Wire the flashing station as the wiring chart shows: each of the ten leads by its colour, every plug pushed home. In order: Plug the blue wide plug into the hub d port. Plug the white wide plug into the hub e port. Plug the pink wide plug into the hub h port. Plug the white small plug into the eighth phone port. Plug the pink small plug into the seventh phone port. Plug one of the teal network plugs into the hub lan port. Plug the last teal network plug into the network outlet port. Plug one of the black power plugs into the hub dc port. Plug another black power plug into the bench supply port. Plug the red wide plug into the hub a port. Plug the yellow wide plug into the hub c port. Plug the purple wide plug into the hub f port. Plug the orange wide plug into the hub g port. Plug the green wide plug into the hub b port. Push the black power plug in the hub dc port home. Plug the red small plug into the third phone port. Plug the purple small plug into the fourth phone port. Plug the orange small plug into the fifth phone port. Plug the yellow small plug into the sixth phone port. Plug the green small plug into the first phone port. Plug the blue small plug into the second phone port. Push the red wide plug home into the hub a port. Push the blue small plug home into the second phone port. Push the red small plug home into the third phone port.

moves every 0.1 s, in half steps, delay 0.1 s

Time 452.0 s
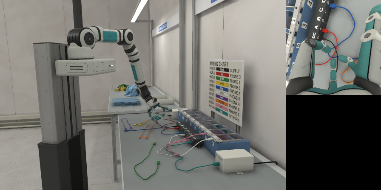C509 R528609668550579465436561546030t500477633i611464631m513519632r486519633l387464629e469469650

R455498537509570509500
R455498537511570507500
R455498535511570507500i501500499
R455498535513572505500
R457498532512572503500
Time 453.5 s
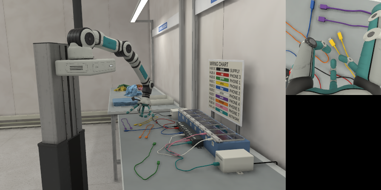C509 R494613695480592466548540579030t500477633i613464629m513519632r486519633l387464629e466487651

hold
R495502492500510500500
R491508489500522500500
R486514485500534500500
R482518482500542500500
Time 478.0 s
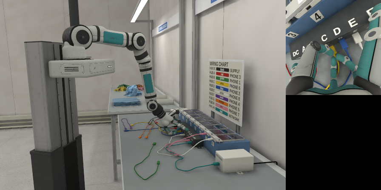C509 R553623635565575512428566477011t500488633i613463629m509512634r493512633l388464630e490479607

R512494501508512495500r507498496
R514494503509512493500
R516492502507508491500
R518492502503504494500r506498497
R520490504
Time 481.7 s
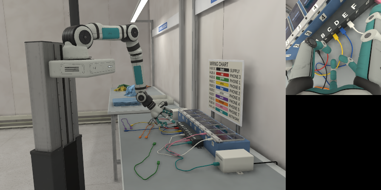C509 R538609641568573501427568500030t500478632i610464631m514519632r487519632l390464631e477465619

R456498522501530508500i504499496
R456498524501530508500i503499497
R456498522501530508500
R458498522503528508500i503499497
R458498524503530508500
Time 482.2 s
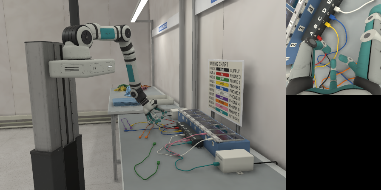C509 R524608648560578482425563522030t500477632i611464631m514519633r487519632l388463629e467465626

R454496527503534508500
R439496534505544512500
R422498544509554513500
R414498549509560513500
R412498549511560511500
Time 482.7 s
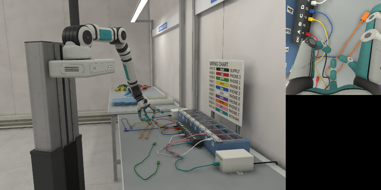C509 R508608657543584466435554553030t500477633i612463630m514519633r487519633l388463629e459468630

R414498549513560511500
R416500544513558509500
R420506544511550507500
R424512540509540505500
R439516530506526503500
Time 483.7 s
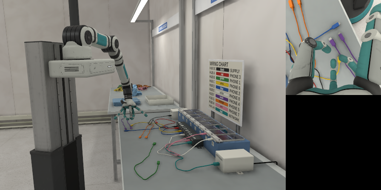C509 R474613677508592462480539590030t500477633i612463630m514519633r487519633l388463629e448479635

hold
hold
R502500496
hold
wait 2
R501514488
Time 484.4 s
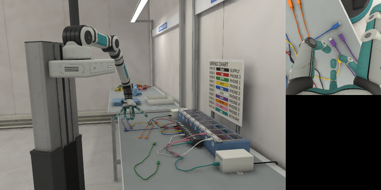C509 R474613677508592462480539590030t500477633i612463630m514519633r487519633l388463629e448479635

R504530478
R503538472
R503538474
R502532482
R501524492
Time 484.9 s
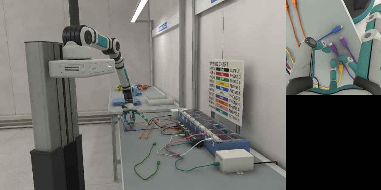C509 R475621672508592462480539590030t500477633i612463630m514519633r487519633l388463629e449484634

R500522496
R500520496
R500510496
R500504496
hold
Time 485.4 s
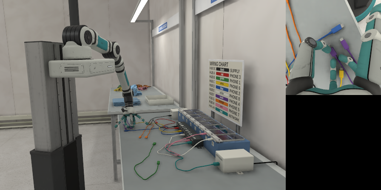C509 R475626671508592463480538590029t500477633i612463630m514517632r487517632l388463629e450489633

Rr499502501
R499504494498500498500t500502500i501500499m498500500r501500501
R500504496t500505500m496497500r503497501
R500504498t500508500m494494501r505495501
R500506496t500510500m493493501r506493501
Rt500502499i501500499m498500499r502499499l501500501
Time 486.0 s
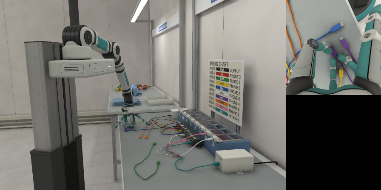C509 R475627672509592463480538590019t500483633i611464631m512513633r489514633l388463629e449489633

Rt500504498i498501502m497498498r504497498l503501503
Rt500503498i496501504m497498498r504497498l505502504
R499504492i494502505m497498499l506502505
Ri494502504l506502505
Ri495501504l506502504
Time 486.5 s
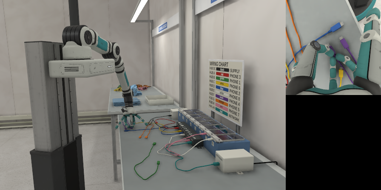C509 R475627672509592463480538590009t500489631i606466635m509510632r492509632l393465633e449490633

Rt500501500i495502504r503499498l506502504
Ri494502504l506502504
Ri498501501
Rl503501503
Ri498500501m497498499l504501503
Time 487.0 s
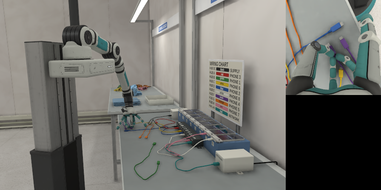C509 R475627672509592463480538590008t500490630i599468640m509510632r492509632l400467639e449490633

Ri496501502l504502503
Rl505502503
Ri496501502
R499502492i497501502r503499498
R499496492
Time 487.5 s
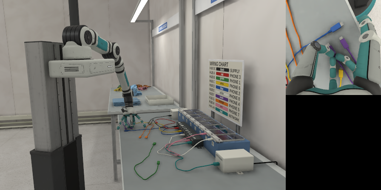C509 R475627672509592463480538590008t500490630i595469642m509510632r492509632l405469642e449490633

R499488492
R500478496
R500470498
R500462498t500501500
R500462496
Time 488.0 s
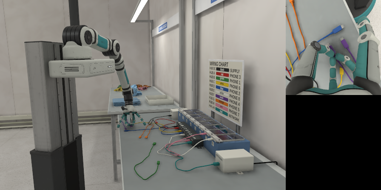C509 R475622671509592462480539590008t500490630i593469643m509509632r491509632l406470643e449485634

R500476498r503498498
hold
Rm497498498
R500498498r504498498
B500499500
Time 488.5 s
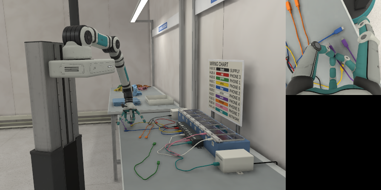C509 R475618671509592462480539590007t500491630i593469643m509509632r491508632l406470643e450480634

B503492500
Rm496499498 B509479500
B515466500
B519456500
B521451500
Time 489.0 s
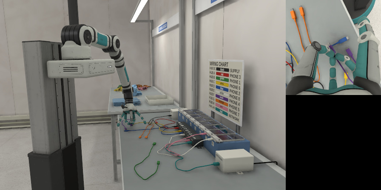C509 R476618660509592462480539590007t500491630i593469643m509509632r492508632l406470643e451479625

B521453501
B518460501
B512471500
R498500504 B506485500
hold
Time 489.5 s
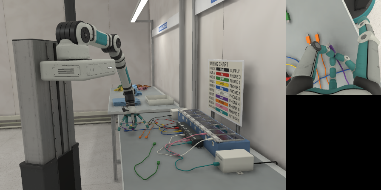C509 R480618636509592462480539590007t500491630i593469643m509509632r492508632l406470643e454481600

hold
hold
hold
hold
hold
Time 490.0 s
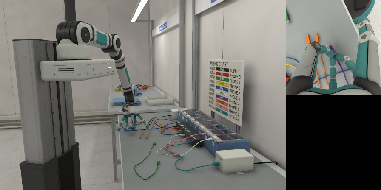C509 R480618636509592462480539590007t500491630i593469643m509509632r492508632l406470643e455480599

hold
R502498498500498500500
R512492495498490500500
R527486489498480498500
R543482484496468498500
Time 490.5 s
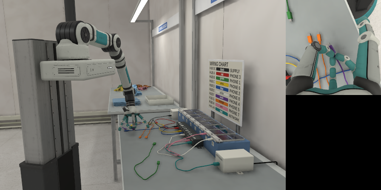C509 R482617636511592462475540588006t500491630i593469643m509509632r492508632l406470643e455479599

R550480481494460499500
R554480479494456497500
R556480476493454495500
R552486475495454494500
R550492473496454496500
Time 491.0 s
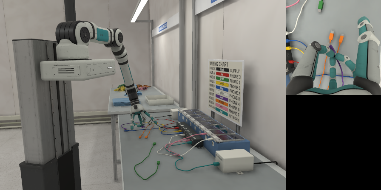C509 R497612630528589465444545569006t500491630i593469643m509509632r492508632l406470643e458473598

R549496467495454494500
R547500465497456494500
R545502465497456494500
R549502463497454494500
R548502459499454494500
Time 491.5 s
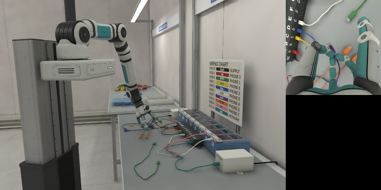C509 R511612622545587478422550537006t500491630i593469643m509509632r492508632l406470643e463466596

R548504455499458494500
R540506458499464494500
R533506465500472496500
R529504469500476496500
R531506469500476496500
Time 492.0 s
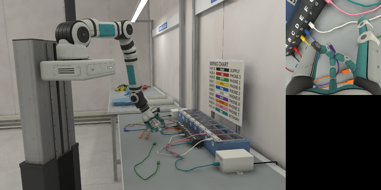C509 R523614612553585494416553508006t500491630i593469643m509509632r492508632l406470643e473463590

R547512465500472496500
R563518462499466494500
R570520473499470494500
R567520487498480496500
R556518499498488498500
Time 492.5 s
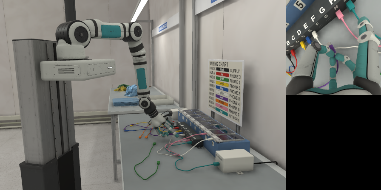C509 R539619605556582508419557485006t500491630i593469643m509509632r492508632l406470643e485467582

R547512505500494498500
R539510508
R535508507
R520504504
hold
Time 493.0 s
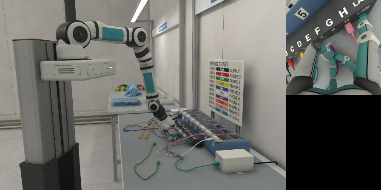C509 R551623606556582509420557482006t500491630i593469643m509509632r492508632l406470643e491475577

R498498498
hold
hold
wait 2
R496496498
hold
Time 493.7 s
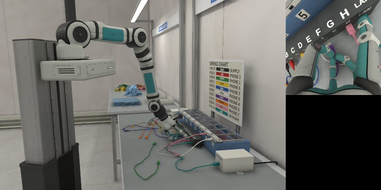C509 R551623606556582509420557482006t500491630i593469643m509509632r492508632l406470643e491475577

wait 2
R498498500i501500499l499500500
R498498500498498498500t500499501i508497495m497500499r503500499l492497495
Rt500497502i516495489m498501500r501502500l487496491
R500498500498498498500i516495489l487496491
R500496500496496498500t500497502i512496491m498501500r501502500l488496490
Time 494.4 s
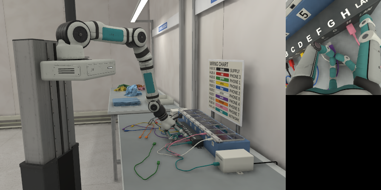C509 R551623607557582509420557481007t500490631i600467639m509509632r492508633l400468639e491475577

Rt500499501i507498494r502502500l492497493
R502500500498498498500i503499497
R504504502498498498500m498500499
R504504502498498498500m497499499r503501499
R504504500
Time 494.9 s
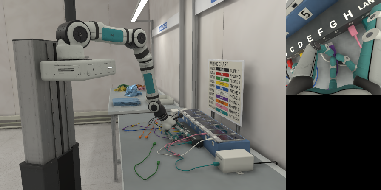C509 R552623607557581508422558477011t500488633i612463630m509511633r491510633l388463629e491476577

R504502500500498500500
Rr503501499
Rm496498498r504500499
hold
hold
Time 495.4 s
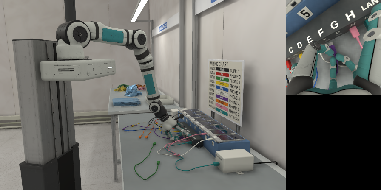C509 R553624608557581508422557476011t500488633i613463629m509511634r492511633l388463629e491478577

R500498500498496500500m496498497r504500498
R504500502496492500500m496497497
R506500501496492500500
R504500502496492500500m495497497r505500498
R506498501
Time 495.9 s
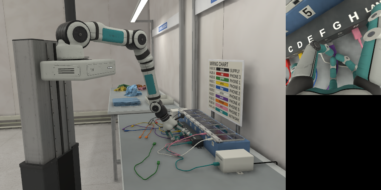C509 R554624608556582509423556470010t500488633i613463629m509511633r492510633l388463629e492478576

R506498499m495497496
R506498499
R506500497m494497496
R506500497
R504498500r506499498
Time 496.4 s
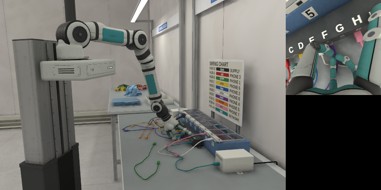C509 R555624608556582509423556468010t500488633i613463629m508511633r492510633l388463629e492478576

R504498500
hold
Rm494496495
Rr506499497
Rm493496495
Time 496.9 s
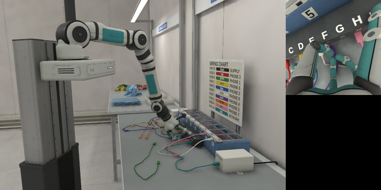C509 R556624609556582509423556468010t500488633i613463629m508511633r492511633l388463629e492478576

R504496498504502496500
R506496499505504493500m493496495r507499497
R508494499505504491500
R508492499505504491500r507498497
R510492499507506491500m493495494
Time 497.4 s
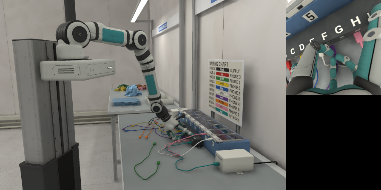C509 R556624608559580511425560472011t500488633i613463629m508511633r492511633l388463629e492479576

R510492499507508491500
R510492501507508491500
R512492501507508491500r507497496
Rm492494493
R510494501502502496500m492493493r507496496
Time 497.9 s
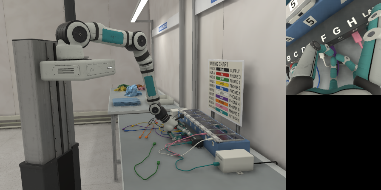C509 R557623608564576511427565480011t500488633i613463629m508512633r492512633l388463629e491480576

hold
Rr507495496
Rt500498500m493494493r506497496
R510492503504504496500
R512492503508508495500
R514494503509510493500m493494493
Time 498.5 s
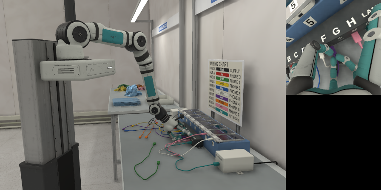C509 R557623608565575510427566481012t500486633i613463629m508512633r492512633l388463629e491480577

R514492501509508493500m493494493
R516492502505506493500
R518492502503504492500r505496497
R520490504
R525488506
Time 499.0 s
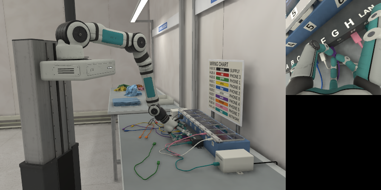C509 R558623608569572510429570489013t500486633i613463629m509512632r492512632l388463629e491482577

R524492504
R524494504
R525494506r505494497
R525496506m493492494
hold
